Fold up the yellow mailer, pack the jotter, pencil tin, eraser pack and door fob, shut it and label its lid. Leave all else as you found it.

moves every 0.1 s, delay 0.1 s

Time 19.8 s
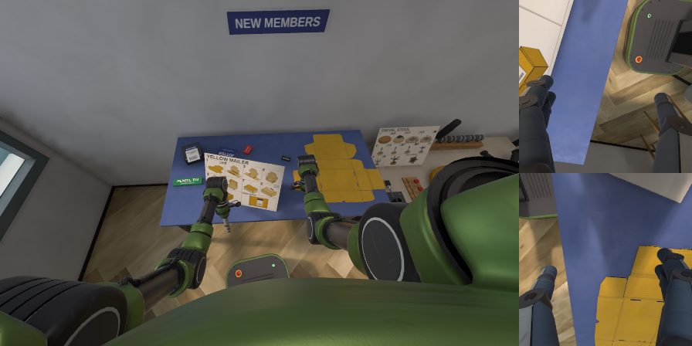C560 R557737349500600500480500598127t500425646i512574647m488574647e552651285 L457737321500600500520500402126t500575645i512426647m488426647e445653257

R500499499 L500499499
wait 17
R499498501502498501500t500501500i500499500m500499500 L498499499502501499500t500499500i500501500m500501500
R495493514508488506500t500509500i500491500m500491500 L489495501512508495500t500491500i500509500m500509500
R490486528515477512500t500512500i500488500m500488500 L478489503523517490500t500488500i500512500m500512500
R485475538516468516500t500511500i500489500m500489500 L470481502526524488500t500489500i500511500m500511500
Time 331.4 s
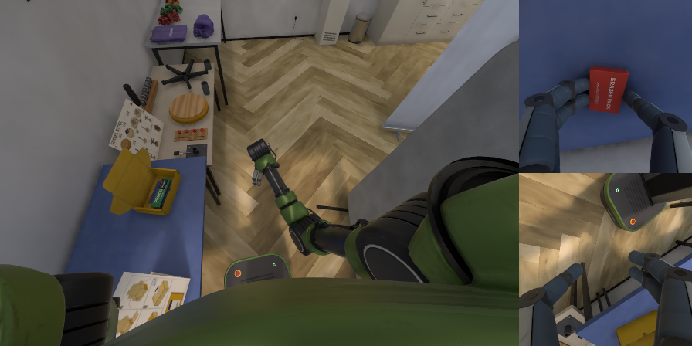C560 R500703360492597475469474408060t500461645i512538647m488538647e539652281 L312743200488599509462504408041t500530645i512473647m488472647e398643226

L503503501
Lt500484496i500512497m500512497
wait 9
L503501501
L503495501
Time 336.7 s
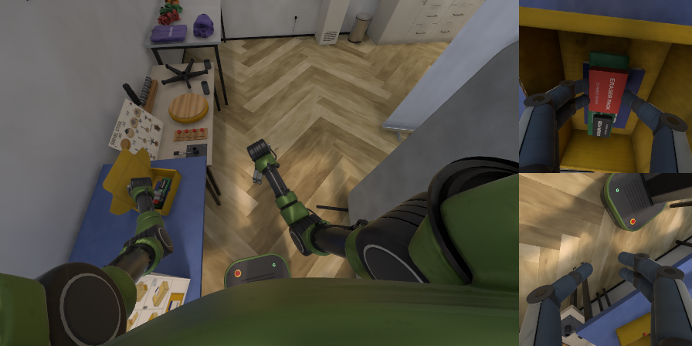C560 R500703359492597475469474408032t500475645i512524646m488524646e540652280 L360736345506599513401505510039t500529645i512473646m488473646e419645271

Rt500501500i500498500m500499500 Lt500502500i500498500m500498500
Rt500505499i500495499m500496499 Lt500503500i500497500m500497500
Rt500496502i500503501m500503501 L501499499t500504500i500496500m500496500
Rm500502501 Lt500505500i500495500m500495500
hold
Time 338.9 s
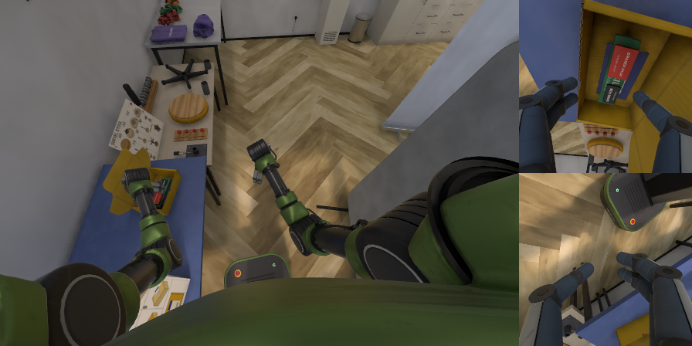C560 R500703359492597475469474408030t500476645i512522646m488522646e539652281 L371712348512596526402515490077t500548646i512453647m488453647e427650262

L561464517510472461500
L562463516508473460500
L562462515506475459500
L563462515503477458500
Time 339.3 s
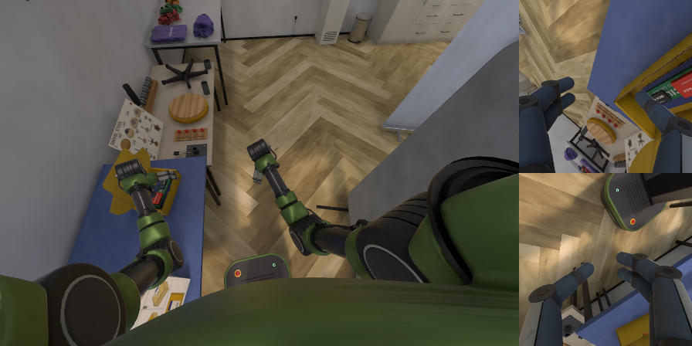C560 R500703359492597475469474408030t500476645i512522646m488522646e540652280 L394699355543578545428560464080t500549646i512452646m488452647e428650262

L563462515500480458500
L563462515497482458500
L562461515494484459500
L558462514492487461500
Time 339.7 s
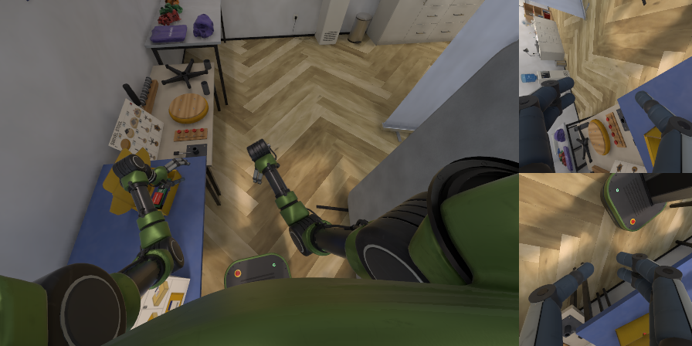C560 R500703359492597475469474408030t500476645i512522646m488522646e540652281 L417685361563552557476584451080t500549646i512452646m488452647e428650262

L541473509494492473500
hold
L506496500499499495500
hold
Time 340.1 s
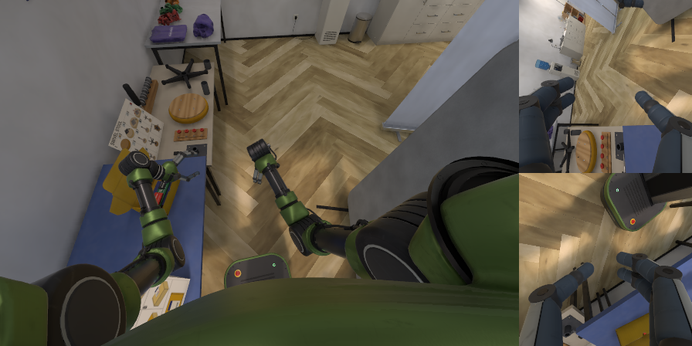C560 R500703359492597475469474408030t500476645i512522646m488522646e539652280 L427678363570540560499584445080t500549646i512452646m488452647e428650263

L500499500
hold
B501499504
B504496512
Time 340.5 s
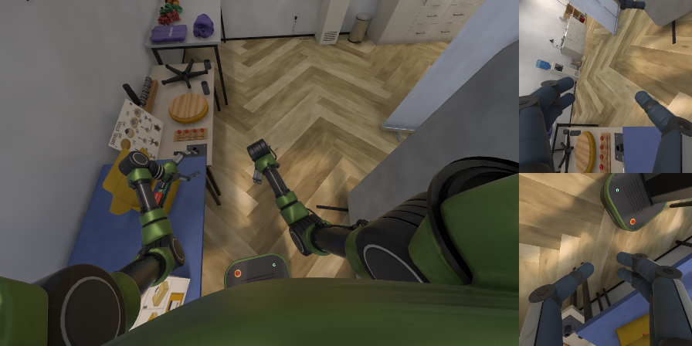C560 R500703359492597475469474408030t500476645i512522646m488522646e540652281 L427678363570539560500583445080t500549646i512452646m488452647e428650264

B507493521
B510490529
B513488537
B515485545
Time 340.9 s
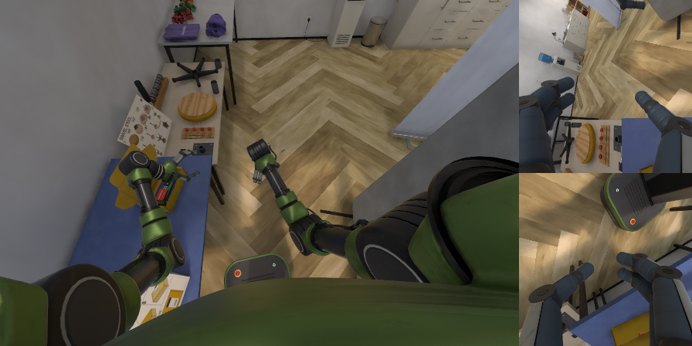C560 R500703360492597475469474408030t500476645i512522646m488522646e540652281 L427678364570539560500583445080t500549646i512452646m488452647e428650264

B517483552
B520482558
B522480564
B524478569
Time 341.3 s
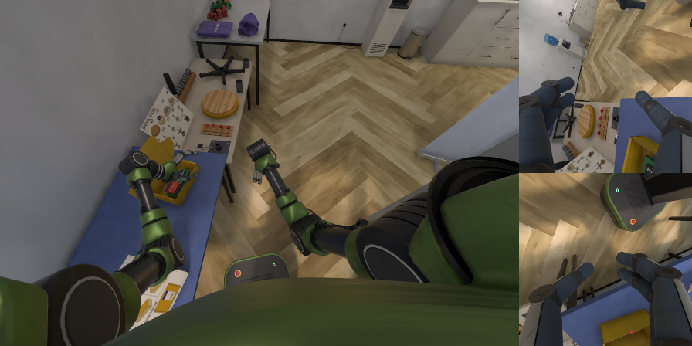C560 R500703360492597475469474408030t500476645i512522646m488522646e539652281 L427678364570539560500583445080t500549646i512452646m488452647e428650264

B526477574
B527476577
B528475580
B528475582
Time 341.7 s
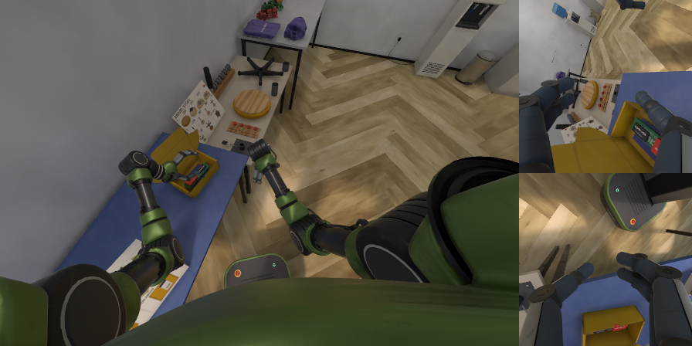C560 R500703359492597475469474408030t500476645i512522646m488522646e539652281 L427678364570539560500583445080t500549646i512452646m488452647e428650264

B529475583
B529475583
B529475582
B528475580
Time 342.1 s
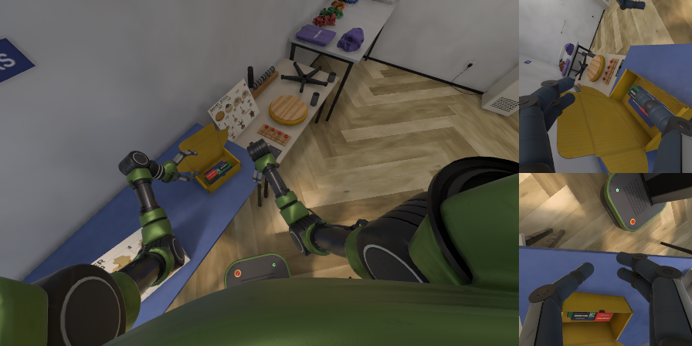C560 R500703359492597475469474408030t500476645i512522646m488522646e539652281 L427678363570539560500583445080t500549646i512452646m488452647e428650264

B526476577
B525477573
B524478569
L500499498 B522480564
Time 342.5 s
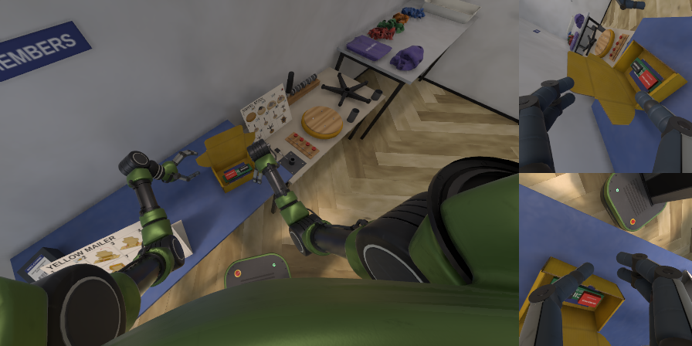C560 R500703359492597475469474408030t500476645i512522646m488522646e539652278 L427678363570539560500583445080t500549646i512452646m488452647e428650264

B520482559
B518484552
B515485545
B512488537
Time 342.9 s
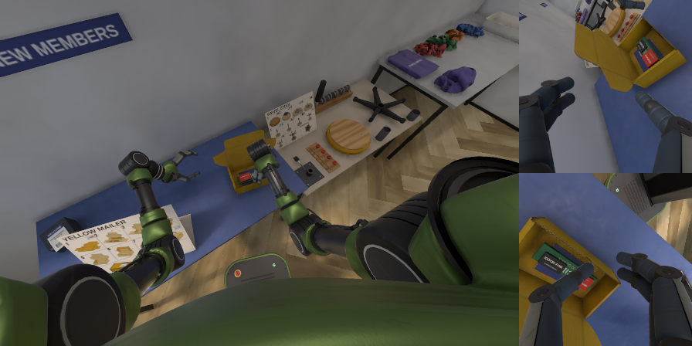C560 R500703359492597475469474408030t500476645i512522646m488522646e540652278 L427678363570539560500583445080t500549646i512452646m488452647e428650263

B509490529
B507493521
B504496512
hold
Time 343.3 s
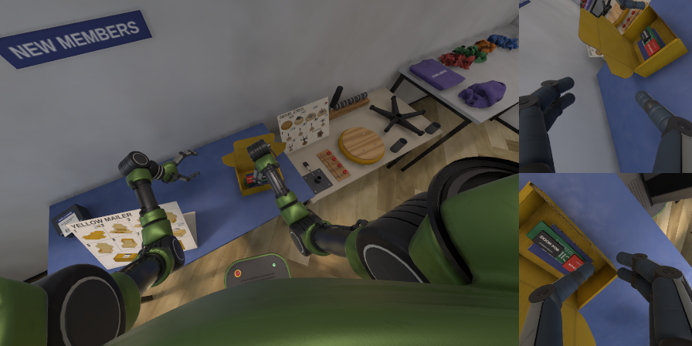C560 R500703359492597475469474408030t500476645i512522646m488522646e539652280 L427678363570539560500583445080t500549646i512452646m488452647e428650263

hold
hold
hold
hold
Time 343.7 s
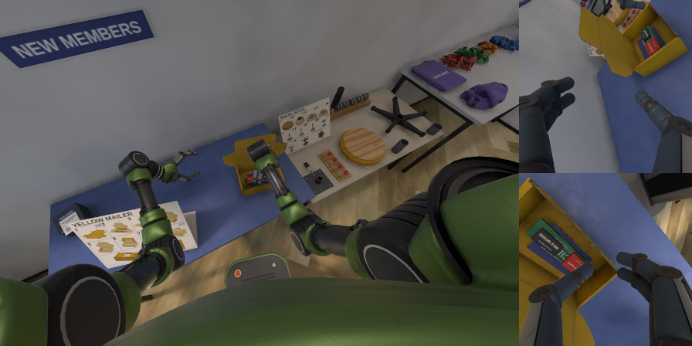C560 R500703359492597475469474408030t500476645i512522646m488522646e540652281 L427678363570539560500583445080t500549646i512452646m488452647e429650264

R501504499499516505500 L520502513
R501507498499532509500 L538504527
R501510497498544512500 L551506536
R501511497498547512500 L554506538
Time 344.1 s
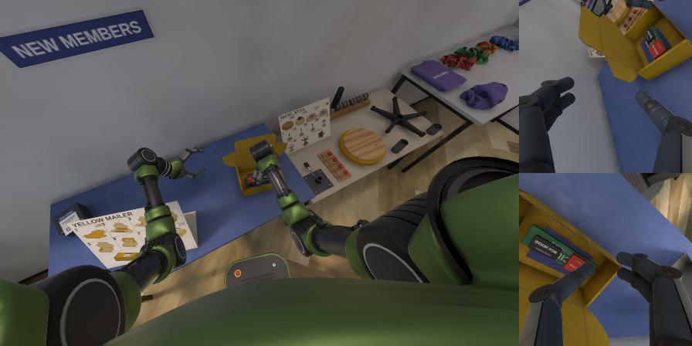C560 R500705359480595478451470418030t500476645i512522646m488522646e541652280 L435679369570539559500583445080t500549646i512452646m488452647e430649266

R500512496498547511500 L554505539501500500500
R499511496498547510500 L552505538
R498511497498547510500 L543504532
R498511496498547509500 L532503524
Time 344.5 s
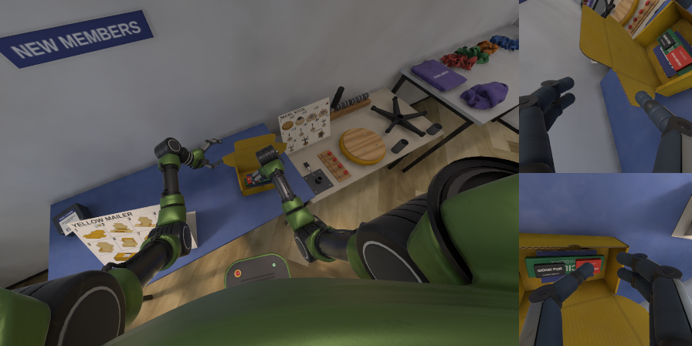C560 R498710358456590497416458465030t500476645i512522646m488522646e544654274 L455681385570539560500584445080t500549646i512452646m488452647e434645276

R498511496497547508500 L518502513501499501500
R498511496497548507500
R497510496497548507500 L502499500
R497511496497548506500
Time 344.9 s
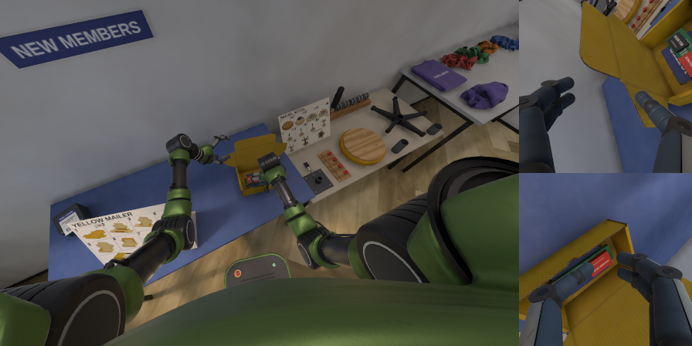C560 R497714358453586522416449518030t500476645i512522646m488522646e545654270 L460682388570539560500584446080t500549646i512452646m488452647e436644279

R497510496497548505500
R497510497497548504500
R497510497496548504500
R497509497496546503500
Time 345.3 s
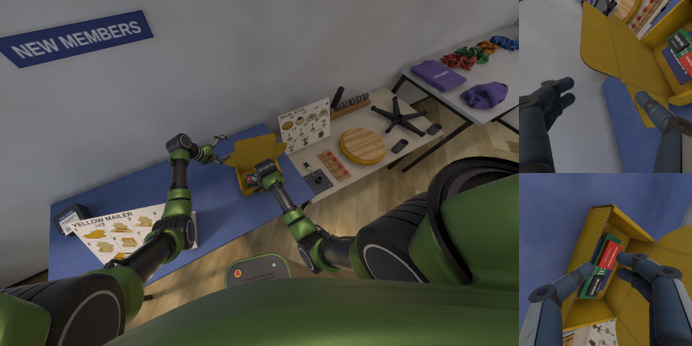C560 R496718357468585543444447564030t500476645i512522646m488522646e545655268 L460682389570539560500584446080t500549646i512452646m488452647e436644279

R498507497497539502500
R498505497497530502500
R499503498498518501500
hold
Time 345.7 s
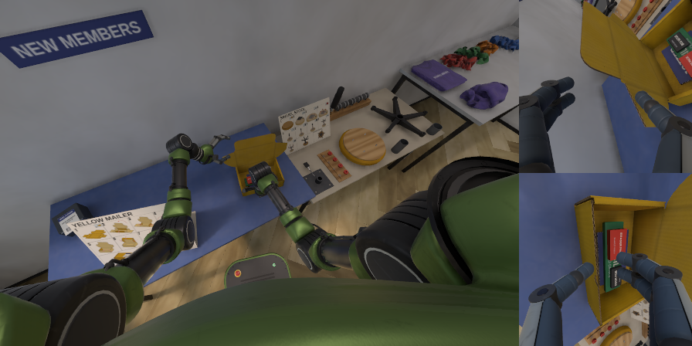C560 R496720357486586549476449582030t500476645i512522646m488522646e544654270 L460682389570539560500584446080t500549646i512452646m488452647e436644279

hold
hold
R501509500499500500500t500504500i500497500m500496500 L507501501499501500500t500499500i500501500m500501500
R501519500497500499500i500496500 L513503503498501500500
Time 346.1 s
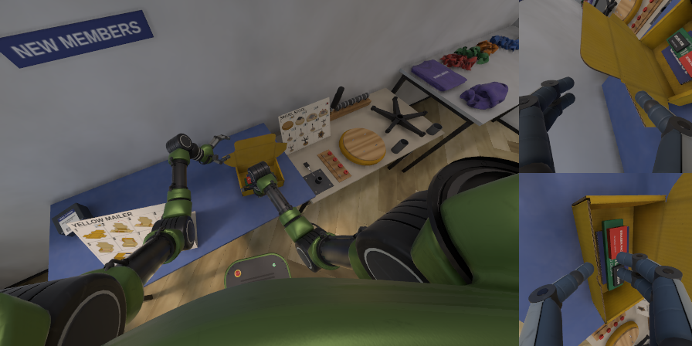C560 R496721357486586549477449583029t500477645i512522646m488522646e544654270 L460682389570539560500584446080t500548646i512452646m488452647e436644279

R500527501495500499500t500504500i500496500m500495500 L518504505497501500500t500496500i500504500m500503500
R500526501495500499500i500499500m500498500 L519504506497500501500t500499500i500501500m500501500
R500517501t500509497i500493498m500493498 L520505506497500501500i500501500m500501500
R501508499498500499500t500504500i500496500m500495500 L519504505t500499500i500502500m500503500
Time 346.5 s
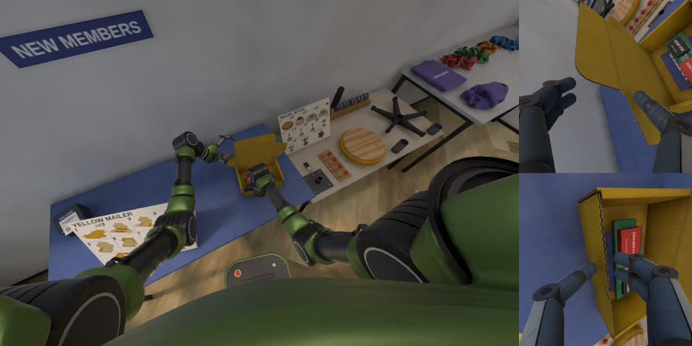C560 R496729357488589545476454585021t500481645i512519646m488518646e542654274 L466684391570541558499582443076t500546646i512454646m488454647e437643282

Rt500503501 L516503502504501502500t500495500i500504500m500504500
Rt500501501i500498501m500497501 L512502499511502504500t500497500m500503500
Rt500503501i500497501m500496501 L510503497516503505500t500495500i500504500m500504500
Rt500505500i500496500m500496500 L509502497518504506500t500488499i500510500m500510500
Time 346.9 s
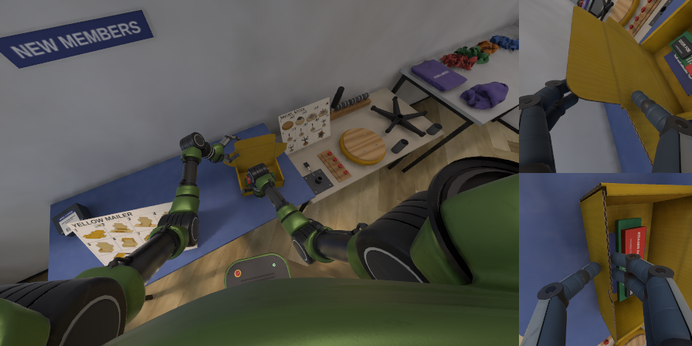C560 R496730357488589544476455586010t500486645i512514646m488512647e541653275 L472685392570538561494587451069t500543646i512458646m488457647e440644280

Ri500495500m500495500 L507502494522506508500t500497500i500503500m500503500
Rt500505500i500495500m500494500 L505503491526508510500t500491498i500508499m500508499
Rt500505500i500495500 L505504489529509512500t500503500i500501500m500499500
Rt500500499i500495500m500500499 L504505489530510513500t500500501i500501500m500501500
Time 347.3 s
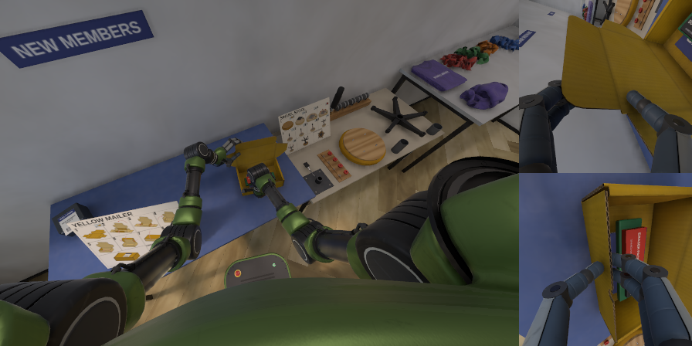C560 R496730357488589544476455586003t500490646i512510647m488509648e541653275 L474686390571529564483595475057t500536645i512461646m488464646e441647274

Rt500508496i500494497m500492496 L503506490530512514500t500497500i500504500m500502500
Rt500516491i500487493m500485492 L503508491529513514500t500492499i500508500m500506500
Rt500522488i500482490m500480490 L502510492528513515500t500486497i500514499m500512499
Rt500520489 L502512492527512516500t500479494i500520497m500516497
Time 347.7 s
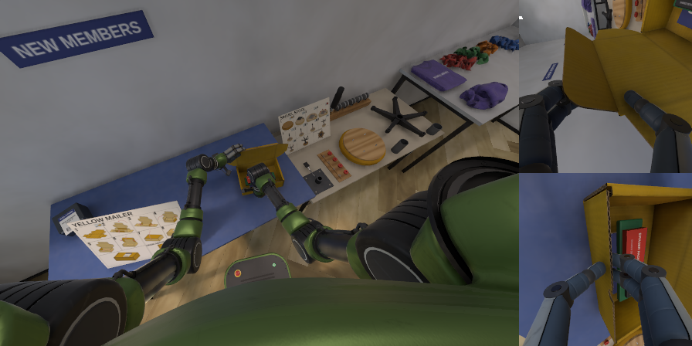C560 R496731357488589543476455586000t500493644i512508646m488508646e541653276 L475688386578518560466592517048t500530644i512461647m488469646e442651264

Rt500519490 L502517492525511517500m500513497
Rt500518490 L502522492520509517500t500493498i500516497m500506498
L502525494509505512500t500504502i500511499m500498501
L501527496497500506500t500512505i500506500m500492503
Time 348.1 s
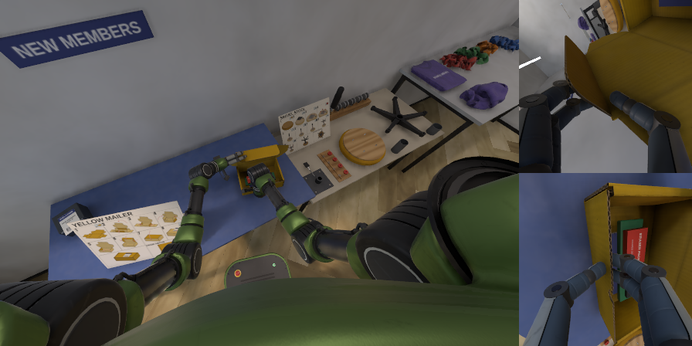C560 R496731358488589543476455586000t500493644i512508646m488507646e541653276 L476694385581518556454578542024t500515640i512466646m488480644e442652262

L501526498489496500500t500516505i500503501m500490503
Rt500514493i500487493m500485493 L502525498485494498500t500513503i500502500m500492501
Rt500505498i500495498m500495498 L502516498487495498500t500511502i500501500m500495501
R500498499t500499500i500501500m500501500 L501506498
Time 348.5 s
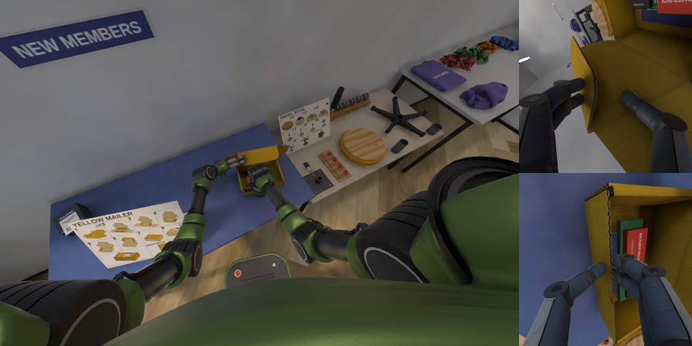C560 R496731358488589543476455586000t500493644i512508646m488508647e541653276 L476702384579524556452582531049t500530645i512466647m488463647e443651263

Rt500498500i500502500m500502500 L500497498t500503500m500504500
R500496499501500501500t500500499i500500499m500500499 L499494497498500501500m500506500
R501489499504500501500t500499500i500501500m500501500 Li500503499m500507499
R501480498507500502500t500494500i500506500m500507500 L500498498m500507499
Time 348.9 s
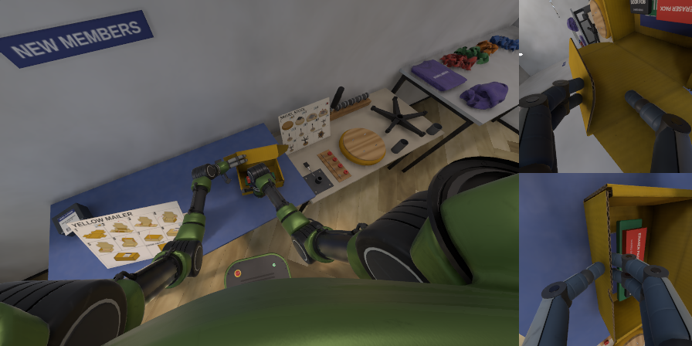C560 R496729357488589545476454585003t500491644i512511646m488510647e542653274 L476701383578527556452583527054t500534645i512465647m488463647e443651263

R501474498509500502500t500483501i500515500m500517500 Li500504499
R502472499509498503500t500492501i500504500m500505500 Li500505499m500506499
R508467508508488505500t500490501i500508500m500508500 Lm500506499
R516462517507478507500t500487501i500513500m500512500 Lm500507499
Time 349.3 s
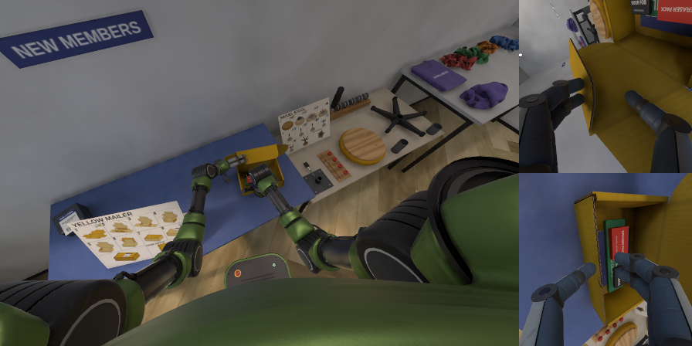C560 R497719358482583553475444579024t500479645i512519647m488520647e545655268 L476701384578527556452583527052t500535645i512465646m488465647e443651263

R522457523507470508500t500479500i500521500m500521500 Li500505500
R524456526509467508500t500480500i500521500m500521500 Lm500507499
R524456528511466507500
R523457530513465505500 Li500505500m500507499
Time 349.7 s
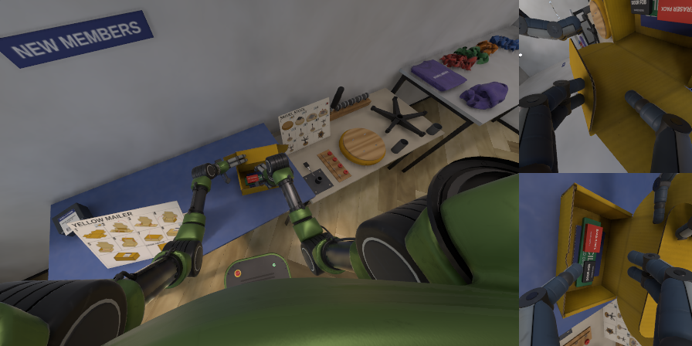C560 R503705366457576549456435562064t500459646i512539647m488539647e547655267 L476701384578527556452583527052t500535645i512466647m488466647e442651263

R522458533515465503500 Lm500507499
R521459535517464501500 Li500505499
R521462538520463499500 Lm500507499
R521465539522462497500
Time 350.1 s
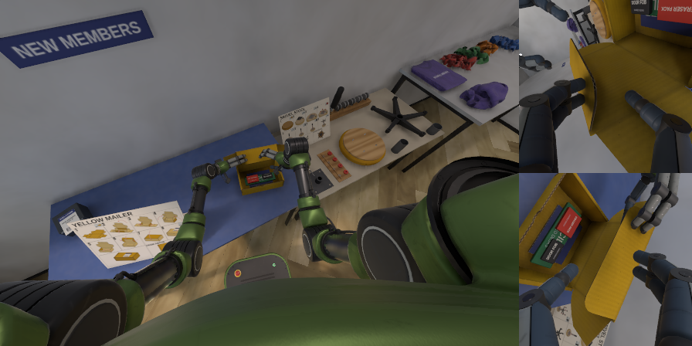C560 R511689380433564536438424519072t500455646i512544647m488544647e549653278 L476701384578527556452583527051t500535645i512467647m488466647e442651263

R520469540524462495500
R520474539525462494500
R520482538526463493500
R520491536526464492500 Lm500507498
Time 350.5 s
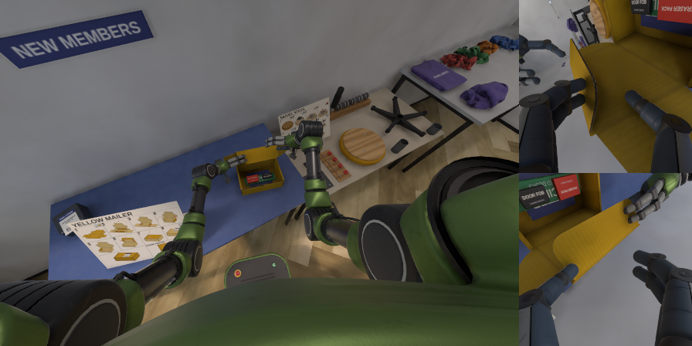C560 R519679394423560520437430466072t500455646i512544647m488544647e551649292 L476701383578527556452583527051t500535645i512467647m488467647e442651263

R522505533524466493500
R522516528521469494500
R516516517513479496500 Lm500507499
R508509507507490498500 Li500503500
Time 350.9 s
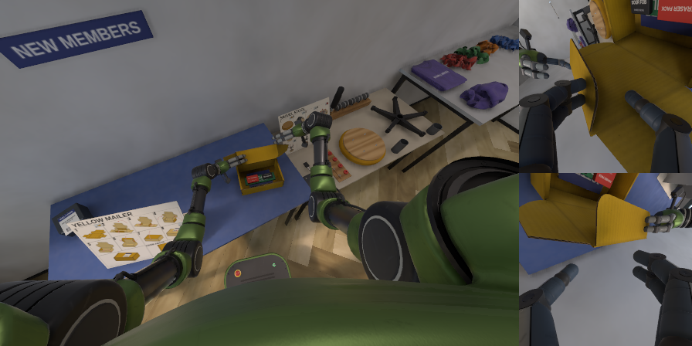C560 R526682404422562505454448428072t500455646i512544647m488544647e554644302 L476701383578527556452583527050t500535645i512468646m488467646e442651263

hold
hold
hold
hold
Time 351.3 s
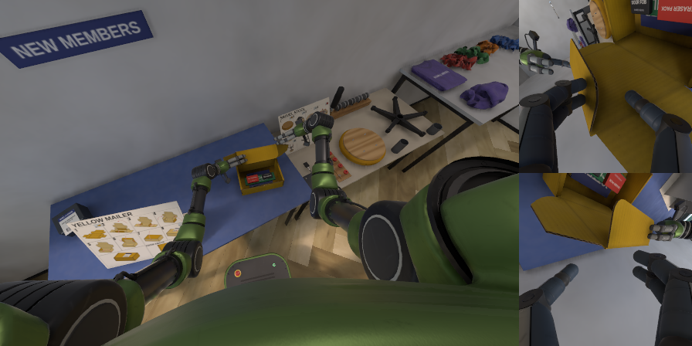C560 R527683405422563505455450426072t500455646i512544647m488544647e555644303 L476701383578527556452583527050t500535645i512468647m488467646e442651263

Li500502499
R498500499
R497499498 Lm500506500
Li500501500
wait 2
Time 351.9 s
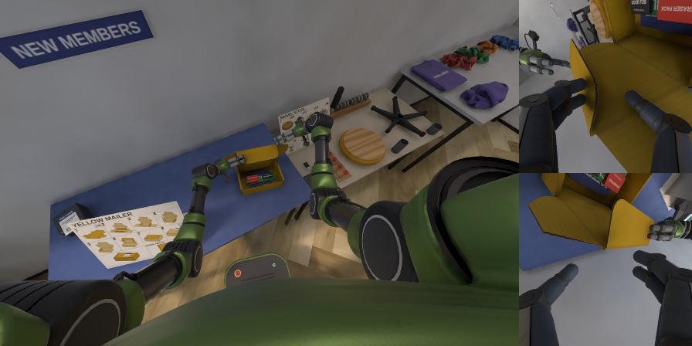C560 R526683404422563505455450426072t500455646i512544647m488544647e555644302 L476701383578527556452583527050t500535645i512468646m488467647e442651263

hold
R501509498503501501500
R502518496506502502500
R503525494508503502500
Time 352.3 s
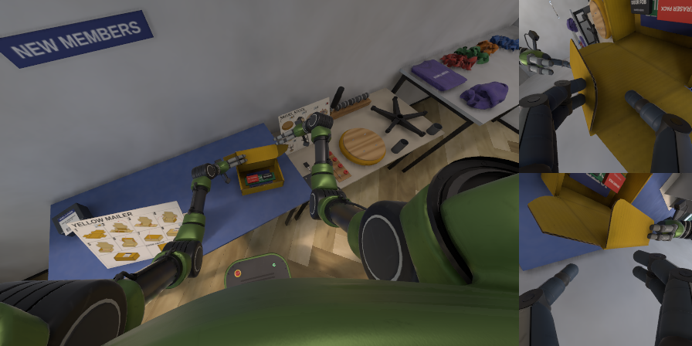C560 R526684404422562506455450426072t500455646i512544647m488544647e555644302 L476701383578527556452583527051t500535645i512467646m488467647e442651263

R503525494509503502500 Lm500506499
R503525495509503503500 Li500501500
R503524495508503503500 L499500498499500500500t500502500i500498500m500503499
R502517496 L494495498496499502500
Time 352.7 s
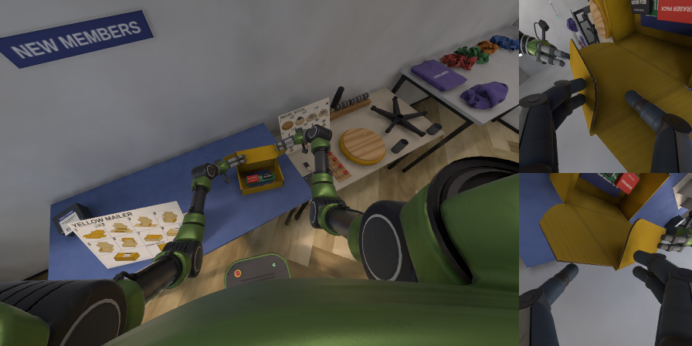C560 R527694403420558516454457422072t500455646i512544647m488544647e555648294 L476701383578527556452583527051t500535645i512467647m488467647e442651263

R501508497503501500500 L489489497492498503500t500504500i500496500m500501499
L486483497490496504500t500504500i500496500m500498499
L485481496489496505500i500496500m500494500
Ri500496501 L484481496489496505500t500504500i500496500m500492501
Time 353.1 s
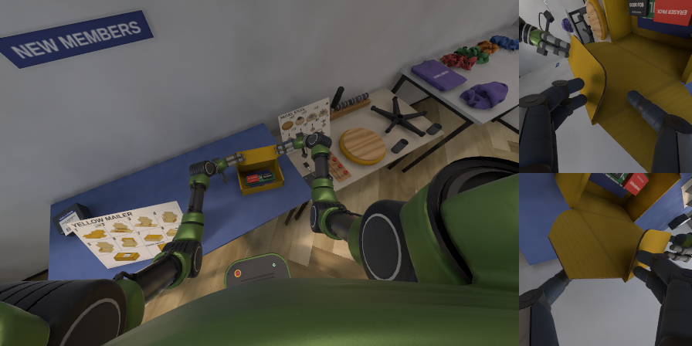C560 R528697402420557519453460421074t500455646i512547646m488544647e555649293 L473698383576534555449583520055t500538645i512464647m488468646e442651263

L485479498488497507500t500501500i500499500m500496501
Ri500495501 L486473504483499512500t500499500
Rm500500499 L488466511480502518500t500499500i500499500m500499500
Ri500494500 L491469513488506519500
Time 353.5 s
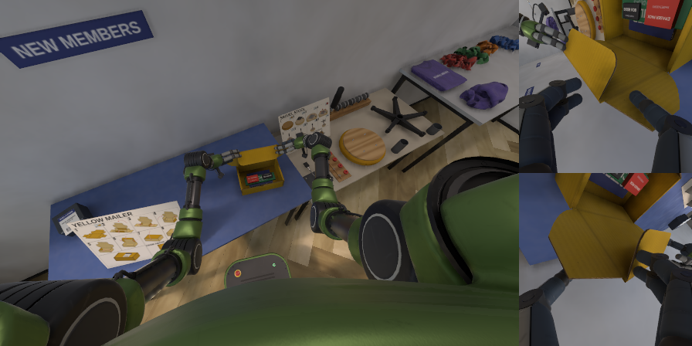C560 R528697403420557519453460421074t500455646i512547647m488544647e555649293 L467691382570549552440580504062t500540645i512461646m488462647e442650266

L495479510500511518500t500503500i500497500m500496500
Ri500494500 L499491506512516515500t500504500
Rm500500501 L500496503520519512500t500504500i500497500m500496500
L501500502523521511500t500504500i500496500m500496500
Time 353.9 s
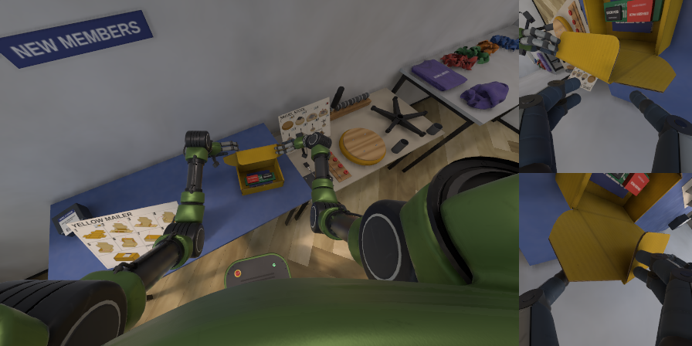C560 R528697402420557519453459422073t500455646i512546647m488544646e555649292 L465683386562566542424563513066t500542645i512459646m488459647e443647273

Ri500494500 L501503502523520510500i500497500
Ri500494500 L500510501519513507500
R499501500500500500500 L500519500513505504500
Ri500494500 L500524499509500501500
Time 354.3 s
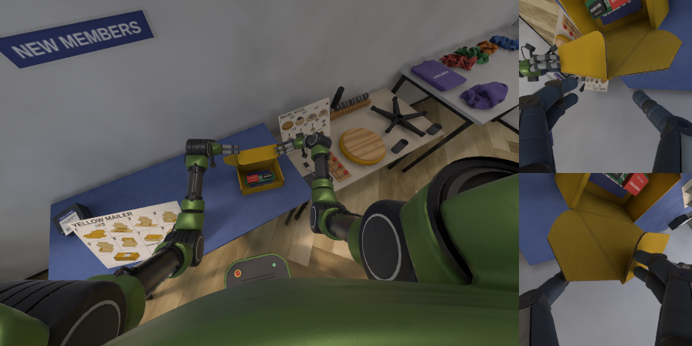C560 R528697402420557519453460422073t500455646i512545647m488544647e555649293 L465685387564562545423547544072t500545645i512456646m488456647e443650267

L500525498508499501500
L500525498508498501500
R500500498499501499500t500501500i500496500 L500524497506497500500t500499500i500501500m500501500
R500501496493506500500m500499500 L500518495498492496500
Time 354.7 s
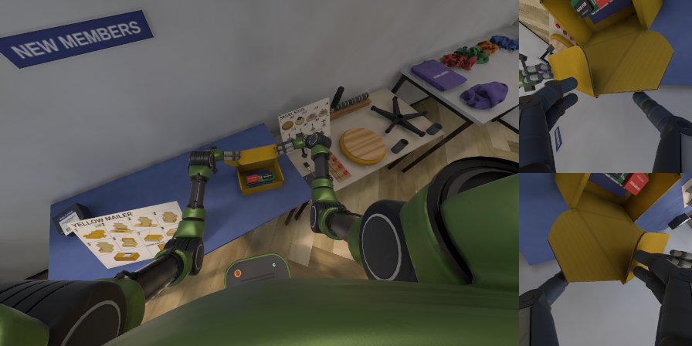C560 R528697402420557519453459422073t500455646i512545647m488544647e555649292 L465694387563558552422542547073t500545645i512456646m488456647e443651263

R501502493486512501500i500498500m500500499 L501511493490487493500
R502503491481516501500t500504500i500497500m500497500 L501505491484483490500t500496500i500503500m500503500
R502503490479518502500t500506500i500496500m500496500 L502503490482482489500t500499500i500501500m500501500
R502503490478517503500 L502503490483483487500t500495500i500504500m500504500
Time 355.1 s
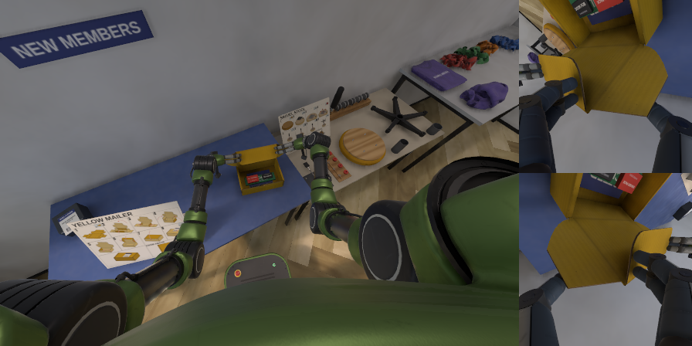C560 R528698401421558520445448434070t500456646i512543646m488543647e554649292 L465698385560559554420551533071t500544645i512457646m488456647e444651263

R501504490478517505500t500506500i500493500m500493500 L503504491484484485500t500495500i500504500m500505500
R499504491479515509500t500506499i500493500m500491499 L503505492486485482500t500494500i500505500m500506500
R498505491480514513500i500495500m500492499 L504505493488485479500t500495500i500505500m500507500
R497505492480513516500t500501500i500498500m500494500 L506505494490486477500t500495500i500505500m500509500
